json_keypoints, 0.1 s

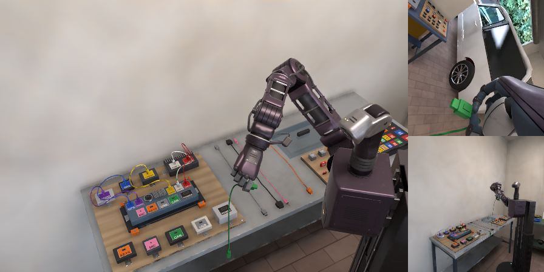R 362 144 532, 35 8 -94, -2 100 7, 0, tips 14 30 91, 18 43 92, 6 38 52, -8 36 47, -18 35 43. Base. Camera 248 821 1311, 23 -72 -65, -97 -25 -6
{"arm": {"points": [320.9, 135.0, 644.3, 362.7, 134.1, 531.3, 362.3, 154.1, 532.8], "thumb": [13.6, 30.2, 91.2], "index": [18.2, 43.2, 92.0], "middle": [5.8, 37.8, 52.4], "ring": [-8.4, 36.1, 46.9], "little": [-18.1, 34.9, 42.8]}, "base": [0.0, 0.0, 0.000]}

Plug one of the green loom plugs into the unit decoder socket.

{"arm": {"points": [321.1, 137.1, 644.0, 362.8, 135.9, 531.1, 362.4, 156.3, 532.6], "thumb": [15.3, 37.5, 87.8], "index": [17.4, 37.4, 88.0], "ring": [-8.7, 35.6, 46.5], "little": [-17.7, 34.9, 42.8]}, "base": [0.0, 0.3, 0.000]}
